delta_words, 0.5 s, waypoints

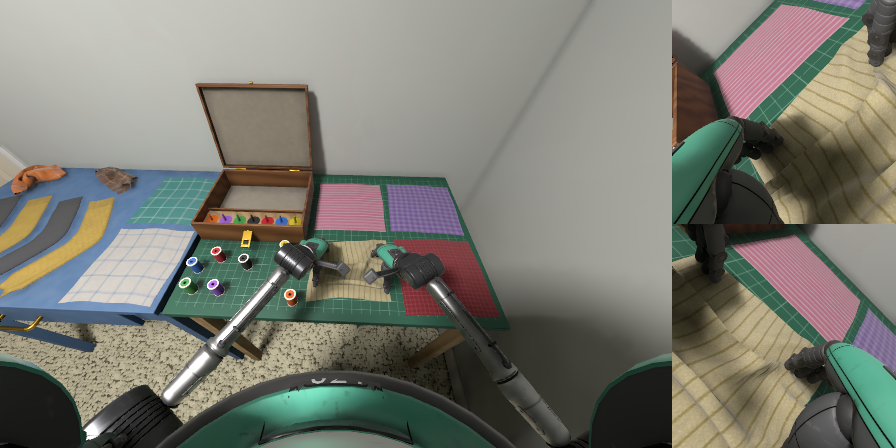R 132 598 323, -4 100 1, -20 -2 98, 96, tips 15 -12 123, 21 106 124, 4 106 126, -13 107 122, -28 104 102. L -45 598 343, 2 100 1, -22 2 -97, 96, tips 15 13 123, 21 -106 124, 4 -106 126, -13 -107 122, -28 -103 103. Base. Head 0 48. Camera 612, 0 76 65, 100 0 0

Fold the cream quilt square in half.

R right 1 up 17 near 2 tipnear 1 close 1t499499500i500500500m501500500r500500500l501500500 L up 19 tipnear 1t500499500i500499501m500499499r500500500l500498500 B500500500
